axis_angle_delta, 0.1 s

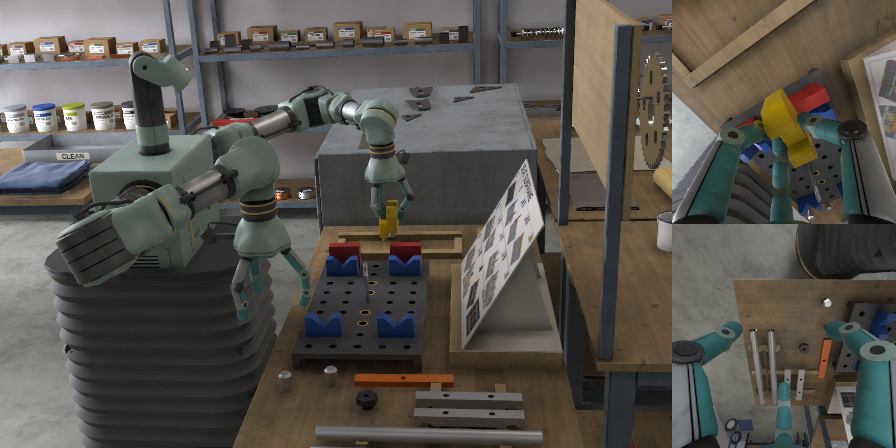R 328 -360 261, 0 0 -100, 50 87 0, 104, tips 0 -60 146, 52 30 147, -52 30 147. L 476 289 169, 5 1 -100, 100 0 5, 16, tips 0 25 146, 4 -10 142, -7 -10 141. Base. Camera 659 -1591 867, -15 92 -35, 99 14 -7

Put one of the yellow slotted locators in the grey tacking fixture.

right position: 0.0 0.0 0.0; rotation: 0.87 -0.49 0.00 0.1; gripper: 10.4; thumb: 0.0 0.0 0.0; index: 0.0 0.0 0.0; middle: 0.0 0.0 0.0
left position: -2.0 -6.8 -0.8; rotation: -0.95 0.31 0.02 0.3; gripper: 0.1; thumb: 0.0 -2.7 -1.5; index: -1.8 1.8 -1.6; middle: 1.7 1.6 -1.5
base: 0.0 0.0 0.0
